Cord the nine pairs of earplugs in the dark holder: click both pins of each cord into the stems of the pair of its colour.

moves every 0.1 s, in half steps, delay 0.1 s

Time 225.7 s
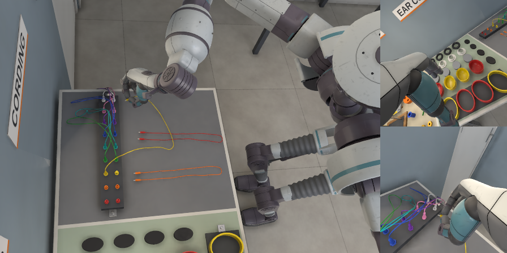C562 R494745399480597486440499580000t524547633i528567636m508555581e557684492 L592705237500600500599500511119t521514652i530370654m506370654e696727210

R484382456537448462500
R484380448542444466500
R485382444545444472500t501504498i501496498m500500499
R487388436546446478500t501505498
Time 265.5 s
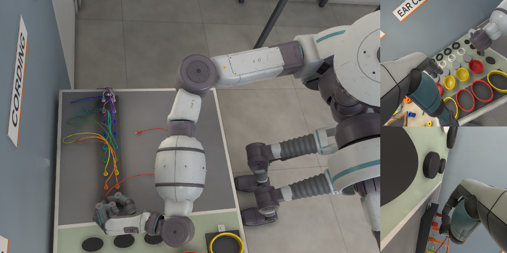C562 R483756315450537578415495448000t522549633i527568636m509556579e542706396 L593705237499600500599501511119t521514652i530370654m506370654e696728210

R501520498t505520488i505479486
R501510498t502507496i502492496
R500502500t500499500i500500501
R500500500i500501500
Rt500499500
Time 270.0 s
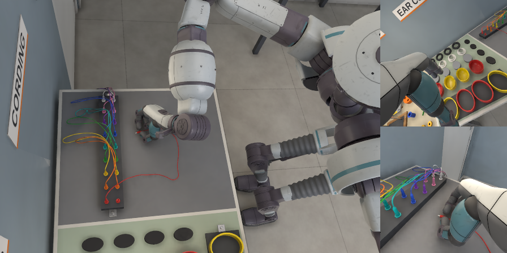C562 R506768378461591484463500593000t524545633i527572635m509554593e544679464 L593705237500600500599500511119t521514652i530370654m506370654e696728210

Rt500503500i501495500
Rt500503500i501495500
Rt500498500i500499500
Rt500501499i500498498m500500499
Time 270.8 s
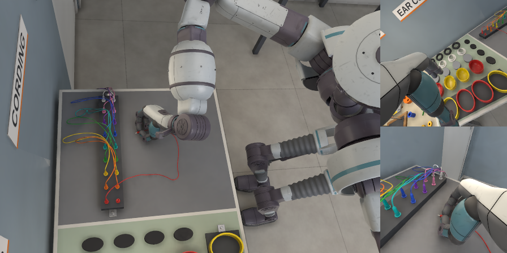C562 R506768378461591484463500593000t524547633i527568635m509554589e544679465 L593705237500600500599500511119t521514652i530370654m506370654e696728210

R497464493502494497500t500503499i500497499m500500496
R494452487504490491500i501497498m500500496
R490444472509478482500m500500496
R486442459516466472500m500500496e505448482
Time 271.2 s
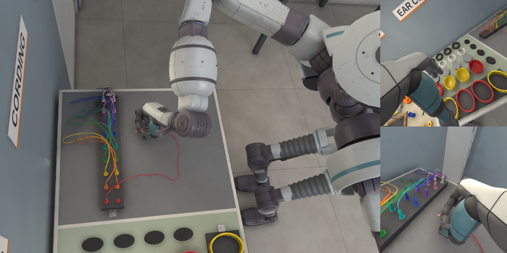C562 R505760376466593484458500591000t524547633i527568636m509554584e545673465 L593705237500600500599500511119t521514652i530370654m506370654e696728210

R482446444523456465500e500448464
R479454435528450461500i500496498m500501498e496452442
R478466425536444461500i500497498
R477476422542440463500i501496498
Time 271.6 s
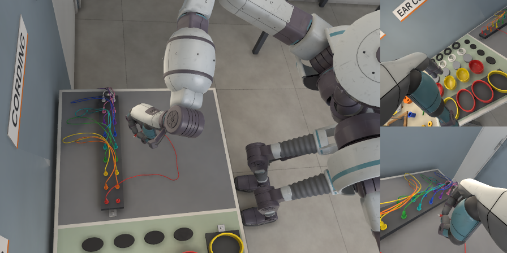C562 R503750365494600495431500572000t524547633i527568636m509555581e544663452 L593705237500600500599500511119t521514652i530370654m506370654e696727210

R478484418546438468500t501504498i501495497m500500499
R479490416549438473500t501505498
R482496416552438480500i501494497m500500498
R485500415555438486500t501506497i501493496
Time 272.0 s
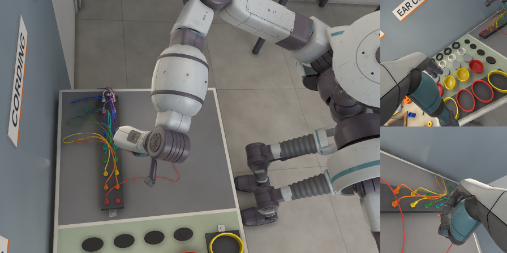C562 R499747349512594531407500535000t524547633i527568636m509555580e543660426 L592705237500600500599500511119t521514652i530370654m506370654e696727210

R485504415558438493500
R486504416557438497500e516508376
R489504420555438503500e505544407
R491506424553440511500e497566433
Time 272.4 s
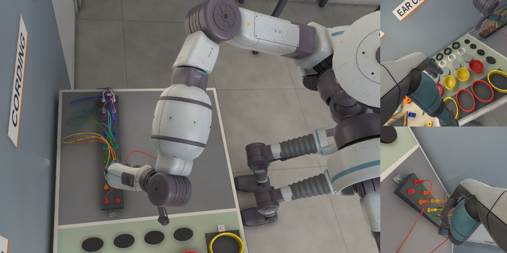C562 R495746331491569571401501487000t524547633i527568636m509555578e545663401 L593705237500600500599500511119t521514652i530370654m506370654e696727210

R492508432548444515500e492574454
R495508443539452517500e494570469 Le500500500
R497520455530462516500e492566483
R496528466524470514500e496554485
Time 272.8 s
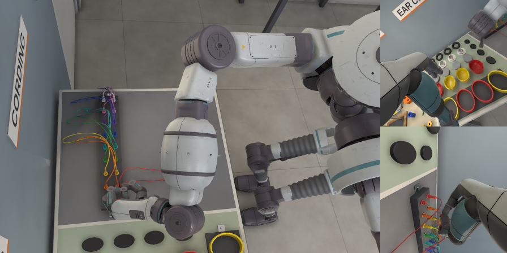C562 R492746320463547580410500457000t524547633i527568636m509555578e544677393 L592705237500600500599500511119t521514652i530370654m506370654e696727210

R499538480513482509500e493558496
R500536493e492554504
R499524502502498501500e493538510
Rt501505498i501494497
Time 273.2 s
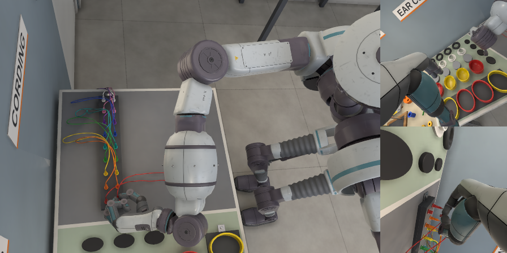C562 R491753316452538579414500448000t524547633i527568636m509555578e543687393 L592705237500600500599500511119t521514652i530370654m506370654e696728210

Rt501503499i501496498
Rt501502499i501497498m500500501
R500502500499500502500
R501506498498500503500m500500502e499512502
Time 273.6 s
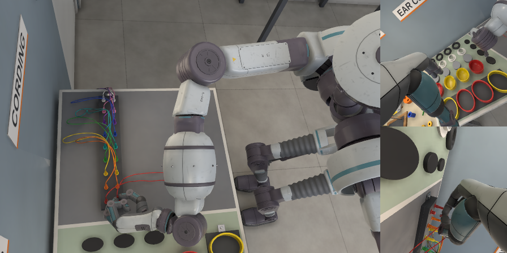C562 R491753316452537579415500448000t524547633i528568636m509555579e543687393 L593705237500600500599500511119t521514652i530370654m506370654e696728210

R504510498497500505500e498522503
R504512498e497530505
R501510498e498524503
R500504500499500502500e498518503
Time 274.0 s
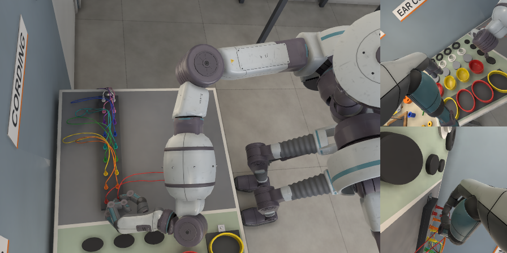C562 R492755316451538578415497448000t524547633i528568635m509555580e542692394 L593705237500600500599500511119t521514652i530370654m506370654e696728210

Rt501503499i500496498
Ri500497498
Ri500496498m500500499
Rm500500501
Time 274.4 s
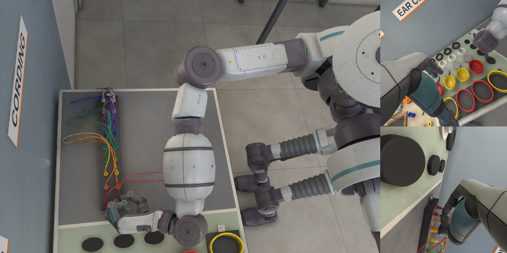C562 R492755316451538578415496448000t524547633i527568636m509555580e542693394 L593705237500600500599500511119t521514652i530370654m506370654e696728210

Rt502508496i502492495
R500502500t502512494i502488493m500500501e498516506
R501504498m500500499e498526511
R500508500t502512494m500500498e498530506
R501514498t503515492i503485490e499530504
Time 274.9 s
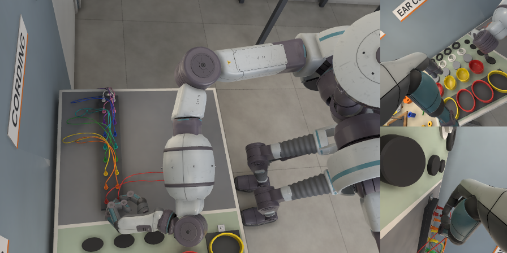C562 R492755316451538578415496448000t524548633i527568636m509555581e542697395 L593705237500600500599500511119t521514652i530370654m506370654e696727210

R504518498t503517490i504482488e500532500
R504520498t504520488i504480486e501532503
R504524498t505522487i505477484e501532503
Rt505524485i505475482e501524498
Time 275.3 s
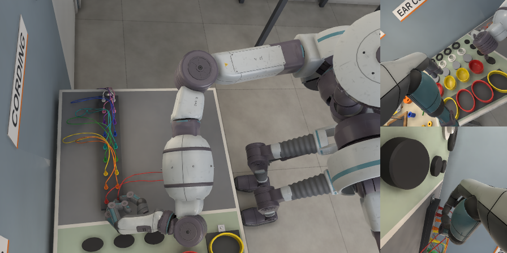C562 R492756316451538578415495448000t523548633i528568636m509555579e541703396 L593705237499600500599501511119t521514652i530370654m506370654e696727210

Rt506525484i506474481
Ri506474480
hold
Rt506519488i505479486
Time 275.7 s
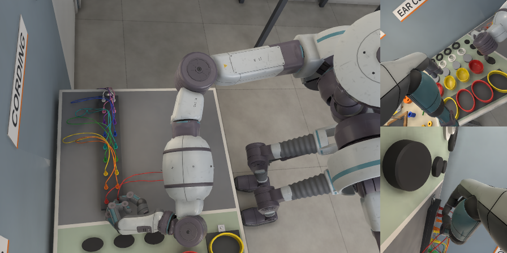C562 R492757316451538578415495448000t521549632i527569636m509555579e541703396 L593705237499600500599501511119t521514652i530370654m506370654e696728210

R501510498t502507497i502492496
R501502498t500499500i500500501
R501500498i500501500
Rt500499500
R502498501t500499500i499502500
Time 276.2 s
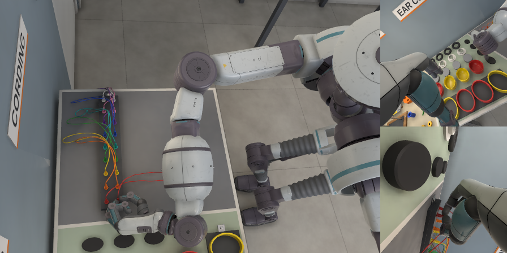C562 R492757316451538578415496448000t521548633i527569637m509555579e541703396 L592705237500600500599500511119t521514652i530370654m506370654e696728210

R500496500t500496500i499503500
R501486498t501494500i499506499m500499504
R503472495t502496500m500500507
R507454493i500503499m500500507
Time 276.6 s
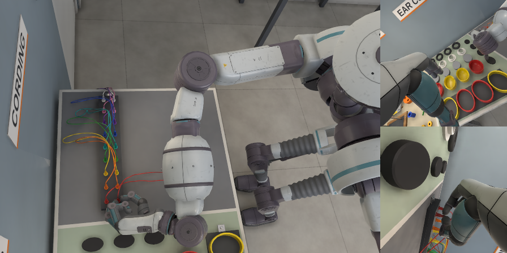C562 R492755316451538578415496448000t522544633i527574636m509555581e541701396 L592705237500600500599500511119t521514652i530370654m506370654e696727210

R512440496t502499500i500500499m500500508e498472506
R523428508i500499500m500500506
R537428525m500499505
R556440545501500498500m500500502e492448540
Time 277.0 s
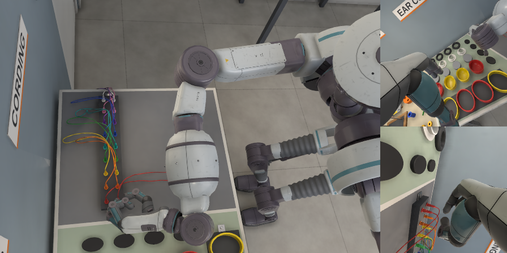C562 R496742316450538578415496448002t524542633i527575635m509555590e541693399 L592705237500600500599500511119t521514652i530370654m506370654e696727210

R575458560499500497500m500500502e498410539
R586476572498502496500e508376532
R590486575499502494500e518372524
R583492570499504494500e521388519
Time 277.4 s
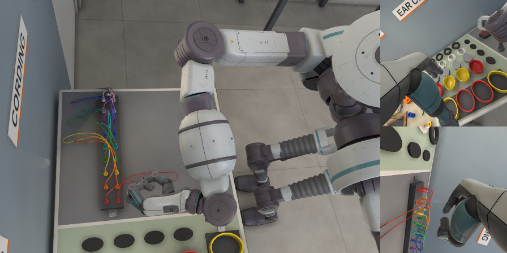C562 R512734328450539577416497446002t524542633i527574636m509554593e542671407 L592705237500600500599500511119t521514652i530370654m506370654e696727210

R576498563499504494500e526400508
R564498552499504494500e529410500
R555500544499504494500e522436503
R542500535e512466508
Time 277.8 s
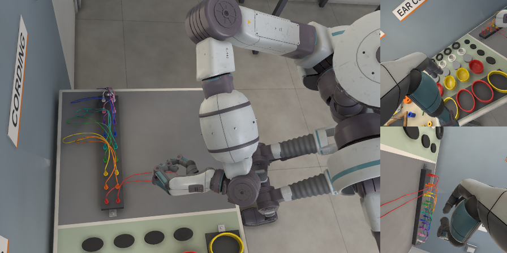C562 R527733340451541577416499447002t524542633i527574636m509554593e547653408 L593705237500600500599500511119t521514652i530370654m506370654e696727210

R529500524e509474504
R514500514499502497500e507484500
Re504488501
hold
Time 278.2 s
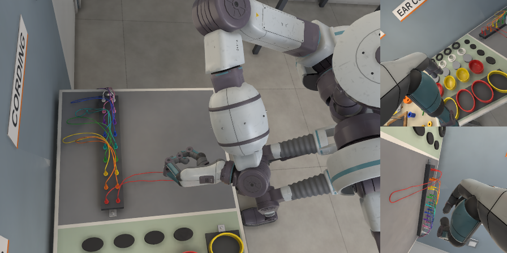C562 R532733345452542577415500447002t524542633i527574636m509554593e548649409 L592705237500600500599500511119t521514652i530370654m506370654e696727210

hold
R500502500
hold
hold
